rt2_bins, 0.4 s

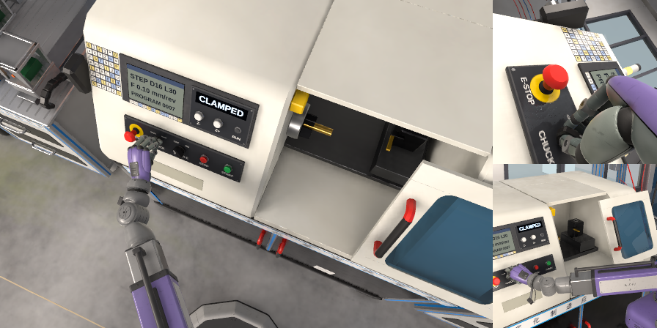R 626 472 176, 85 -6 -52, 45 59 67, 5, tips 16 37 122, 21 56 121, 5 60 123, -12 54 118, -27 54 107. Camera 348 44 1169, 31 14 -94, 39 -92 0

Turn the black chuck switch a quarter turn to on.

0 127 128 128 125 129 130 242 126 105 139 129 142 134 129 136 131 127 129 128 128 128 128
